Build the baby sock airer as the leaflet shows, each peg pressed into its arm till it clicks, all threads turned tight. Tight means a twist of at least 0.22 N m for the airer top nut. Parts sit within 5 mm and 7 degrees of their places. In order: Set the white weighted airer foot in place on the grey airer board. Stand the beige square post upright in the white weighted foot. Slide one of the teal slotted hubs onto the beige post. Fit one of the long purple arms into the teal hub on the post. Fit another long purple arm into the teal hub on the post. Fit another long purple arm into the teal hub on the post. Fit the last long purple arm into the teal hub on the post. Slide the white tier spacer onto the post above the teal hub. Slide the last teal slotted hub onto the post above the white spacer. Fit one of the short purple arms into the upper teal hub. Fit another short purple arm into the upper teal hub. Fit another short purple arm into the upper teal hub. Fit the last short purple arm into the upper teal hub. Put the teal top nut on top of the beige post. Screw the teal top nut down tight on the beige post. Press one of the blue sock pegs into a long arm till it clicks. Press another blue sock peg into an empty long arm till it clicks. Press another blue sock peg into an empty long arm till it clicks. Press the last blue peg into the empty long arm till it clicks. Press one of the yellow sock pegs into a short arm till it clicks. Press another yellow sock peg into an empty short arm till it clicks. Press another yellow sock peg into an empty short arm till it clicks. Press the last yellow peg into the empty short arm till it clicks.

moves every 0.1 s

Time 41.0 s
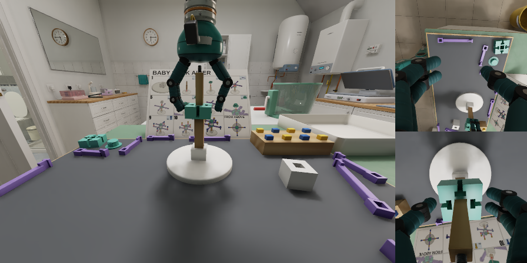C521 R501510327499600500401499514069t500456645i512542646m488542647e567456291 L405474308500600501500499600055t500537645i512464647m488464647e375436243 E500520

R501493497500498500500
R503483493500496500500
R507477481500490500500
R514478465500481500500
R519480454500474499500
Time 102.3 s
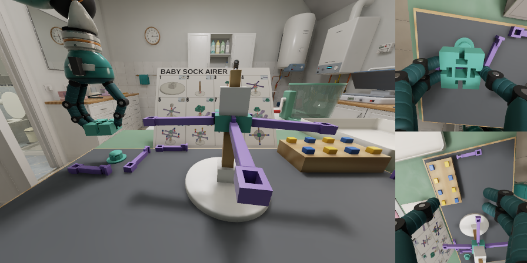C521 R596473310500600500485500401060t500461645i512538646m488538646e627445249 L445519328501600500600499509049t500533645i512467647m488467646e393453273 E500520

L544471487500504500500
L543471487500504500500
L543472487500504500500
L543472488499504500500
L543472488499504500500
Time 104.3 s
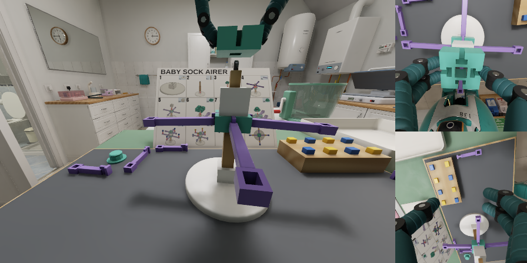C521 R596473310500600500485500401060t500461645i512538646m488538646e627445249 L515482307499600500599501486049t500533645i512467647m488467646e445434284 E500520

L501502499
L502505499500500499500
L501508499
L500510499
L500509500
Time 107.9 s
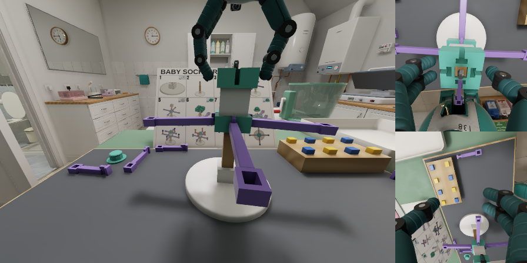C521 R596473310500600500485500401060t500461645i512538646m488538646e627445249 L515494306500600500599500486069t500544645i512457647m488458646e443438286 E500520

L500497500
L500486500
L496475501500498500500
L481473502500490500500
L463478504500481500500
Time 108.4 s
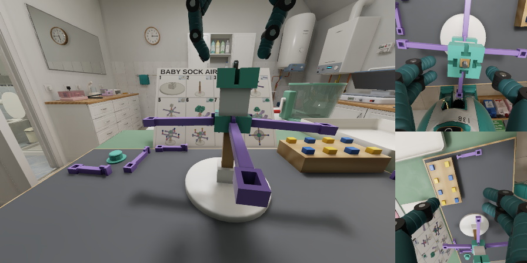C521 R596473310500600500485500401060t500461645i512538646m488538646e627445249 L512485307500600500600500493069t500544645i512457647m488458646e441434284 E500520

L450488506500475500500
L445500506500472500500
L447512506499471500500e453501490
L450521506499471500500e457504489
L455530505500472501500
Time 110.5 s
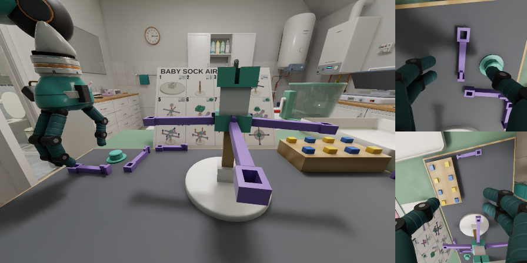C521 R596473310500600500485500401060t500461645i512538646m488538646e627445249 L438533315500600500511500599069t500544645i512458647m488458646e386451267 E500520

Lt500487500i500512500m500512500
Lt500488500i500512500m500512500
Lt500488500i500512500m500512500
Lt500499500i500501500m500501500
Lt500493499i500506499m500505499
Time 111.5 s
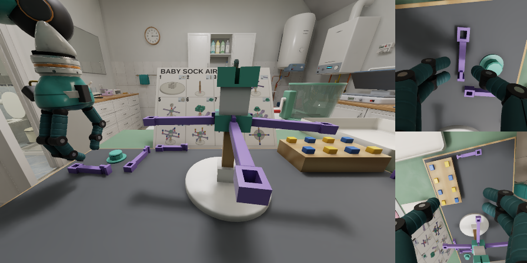C521 R596473310500600500485500401060t500461645i512538646m488538646e627445249 L439532315500600500512500599026t500521644i512478646m488478646e386451267 E500520

Lt500498500i500502500m500502500
L501507500t500504501i500498501m500498501
L501520500501500500500t500507503m500496502
L501527500
L501525501
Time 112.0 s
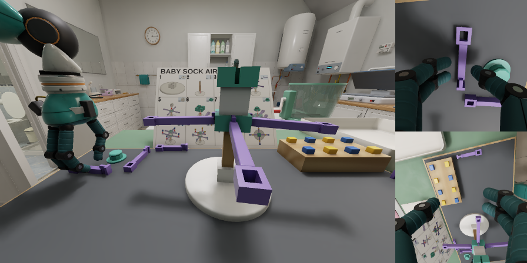C521 R596473310500600500485500401060t500461645i512538646m488538646e627445249 L439541315500600500512500599027t500523646i512478646m488478647e387454268 E500520

L500517501t500501500
hold
L500501500
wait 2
Lt500495500i500504500m500505500
hold
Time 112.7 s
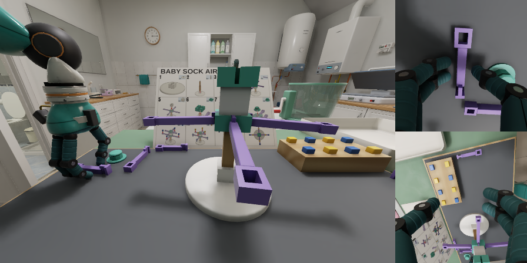C521 R596473310500600500485500401060t500461645i512538646m488538646e627445249 L439544316500600501511499599026t500522646i512479646m488479647e387457269 E500520

Lt500495500i500505500m500505500
Lt500495500i500505500m500505500
Lt500495500i500504500m500505500
Lt500495500i500505500m500505500
Lt500495500i500505500m500505500
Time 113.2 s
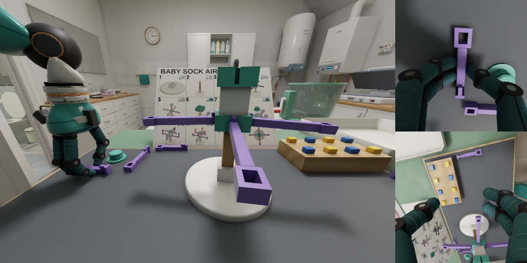C521 R596473310500600500485500401060t500461645i512538646m488538646e627445249 L439544316500600501512499599011t500514646i512486646m488486647e387457269 E500520

Lt500497500i500505500m500505500
Lt500495498i500503499m500504498
Lt500486493i500509496m500510495
Lt500478488i500516492m500516492
Lt500476487i500518491m500519491
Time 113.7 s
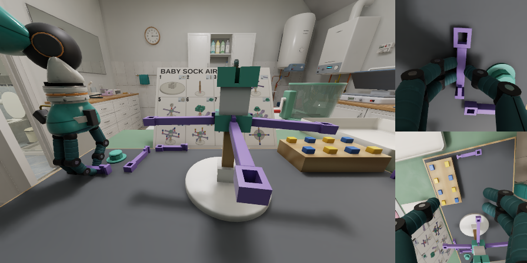C521 R596473310500600500485500401060t500461645i512538646m488538646e627445249 L439544316500600501511499599006t500511645i512488646m488488646e387457269 E500520

L500493500
L501481499500501500500e499488496
L508469499500509500500e502481497
L520461497500521500500e505483500
L531459495500533500500e511484505
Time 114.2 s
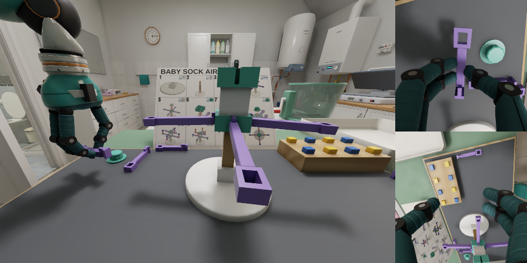C521 R596473310500600500485500401060t500461645i512538646m488538646e627445249 L445530315500600501533499594006t500511645i512488646m488488646e388451268 E500520

L538459495501540500500
L541461495501543501500
L541462495501544501500
L541462495501545501500
L541462495500544501500e527485512
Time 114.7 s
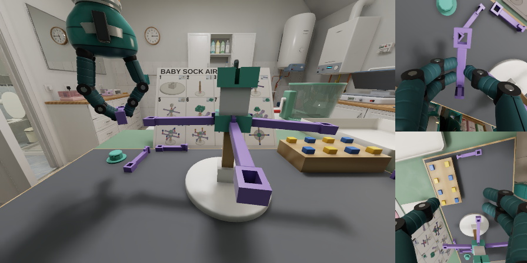C521 R596473310500600500485500401060t500461645i512538646m488538646e627445249 L467508312500600503592498540006t500511645i512488646m488488646e399443274 E500520

L541462495500544501500e530484511
L541462495501544501500
L541462495501544501500
L541464495501544502500
L542464495501545502500
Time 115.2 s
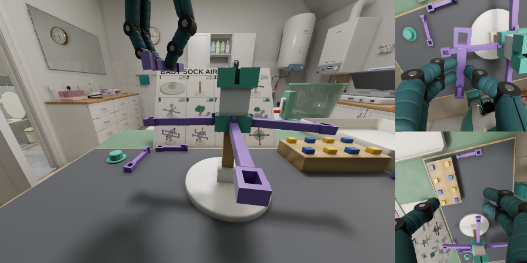C521 R596473310500600500485500401060t500461645i512538646m488538646e627445249 L489488309500600505591502460006t500511645i512488646m488488646e417436280 E500520

L543468494501545502500
L545477494501544502500e540492505
L548488494501544502500
L550496494502544502500
L551499494502544502500
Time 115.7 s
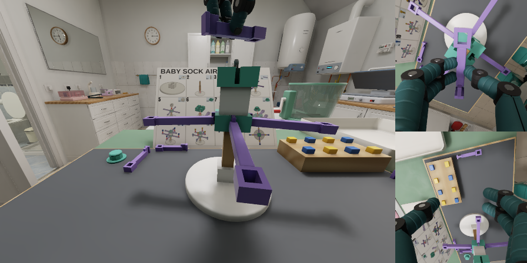C521 R596473310500600500485500401060t500461645i512538646m488538646e627445249 L512479306501600506539505408006t500511645i512488646m488488646e440433284 E500520

L547503494501541502500
L540510495501535502500
L527516497501524501500
L512519499501511500500
L502516499
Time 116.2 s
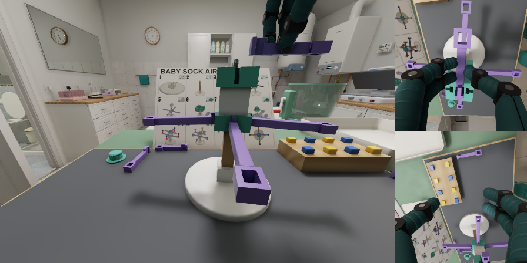C521 R596473310500600500485500401060t500461645i512538646m488538646e627445249 L530486304501600507486507401006t500511645i512488646m488488646e457438284 E500520

hold
hold
hold
hold
L498502502498500500500
L497505503497500500500
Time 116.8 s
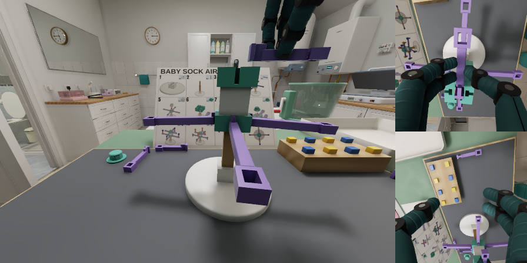C521 R596473310500600500485500401060t500461645i512538646m488538646e627445249 L530487304501600506487506401006t500511645i512488646m488488646e456440285 E500520

L498505502
L499504501499500500500
L500503500
L500503500
L500504500
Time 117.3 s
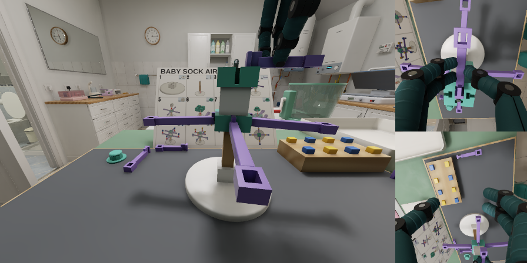C521 R596473310500600500485500401060t500461645i512538646m488538646e627445249 L529489305501600504487504401006t500511645i512488646m488488646e456441286 E500520

L500504500
hold
hold
hold
L500505500t500478488i500518491m500519491
L500511500500499500500
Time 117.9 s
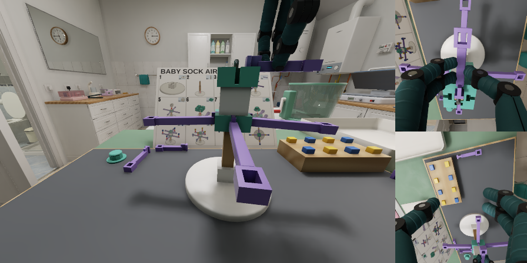C521 R596473310500600500485500401060t500461645i512538646m488538646e627445249 L529491305501600504487504401006t500511645i512488646m488488646e456442286 E500520

L500512500
L500509500
hold
L500501500
hold
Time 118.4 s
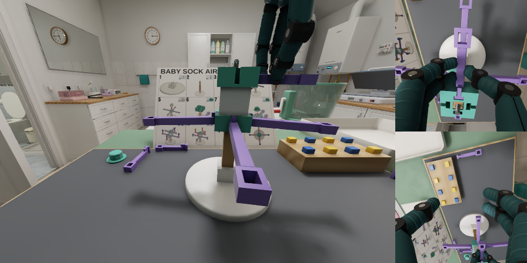C521 R596473310500600500485500401060t500461645i512538646m488538646e627445249 L529495305501600504488504401006t500511645i512488646m488488646e455444287 E500520

hold
R504514498500511500500t500508500i500492500m500492500 L500501500t500489495i500509496m500510496
R507530496500522500500t500512500i500488500m500488500 Lt500501500i500501500m500501500
R511544493500531500500t500512500i500488500m500488500 Lt500502500i500499500m500499500
R513552492500538500500t500504500i500497500m500497500 Lt500502500i500497500m500497500
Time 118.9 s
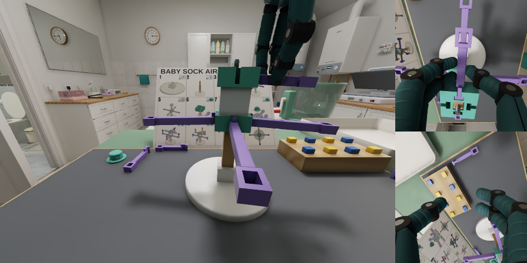C521 R600488308501600500450500413037t500472645i512527646m488527646e631448245 L529495305501600504488504401010t500514645i512487646m488487647e455444287 E500520

R513556491500541501500t500506499i500495499m500495499 L500499500t500503500i500496500m500496500
R513556491501541501500t500502500i500497500m500497500e509504481 L500497500t500508500i500492500m500492500
R514556491501541500500t500503501i500496501m500496501 L500486500500499500500t500508500
R513555491500541500500t500501500i500499500m500499500 L497475501500497500500
R512552492500538500500t500511497i500492498m500492498 L482472501499487500500
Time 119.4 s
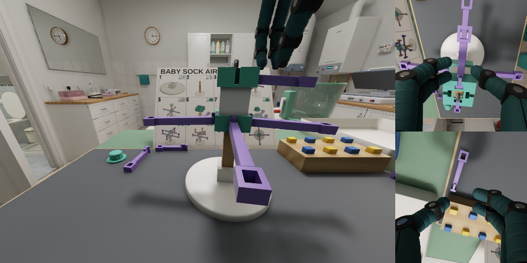C521 R606515304500600500406500465031t500475645i512524647m488524647e635452236 L529490305501600504489504401026t500522645i512479646m488479647e455441286 E500520

R510546493500532500500t500501500i500498500m500498500 L466475501499474499500i500499500m500499500e469481497
R506536495501521500500t500504499i500496499m500496499 L453483501499465499500m500499500
R502525498501511500500t500496502i500502501m500502501 L446491502499460499500
R501514499500505500500 L444496502499458499500
L445496502499458499500
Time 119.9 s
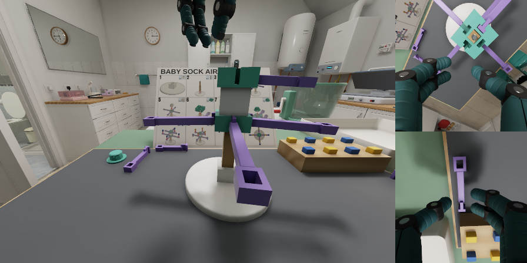C521 R609533302500600500400500501026t500478645i512521646m488521646e636455235 L501481305501600504558502418028t500523645i512478646m488478647e432434283 E500520

L445496501499458499500
L445496501498458499500e453492482
L445495502498458500500
L446495502499458500500
L446496502499457500500
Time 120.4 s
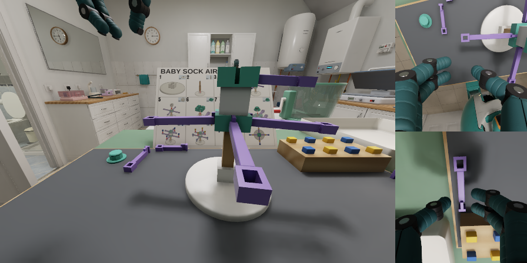C521 R609533302500600500400500500027t500477646i512522646m488522646e636455235 L471479306501600502599500484028t500523645i512478646m488478647e406431273 E500520

L445496502499457500500
L445495502499458500500
L445495501499458500500e468499471
L445496502500458500500e470500470
L445495502500458500500e474501472
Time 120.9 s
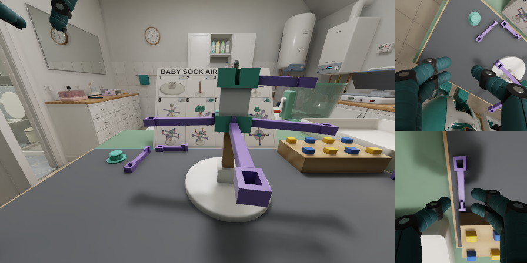C521 R609533302500600500400500500027t500477646i512522646m488522646e636455235 L441477307501600502580499560028t500523645i512478646m488478647e388431258 E500520

L445496502499458500500e478503474
L446495502499459500500
L447495502500460501500
L449498502499461501500
L457496502500467501500
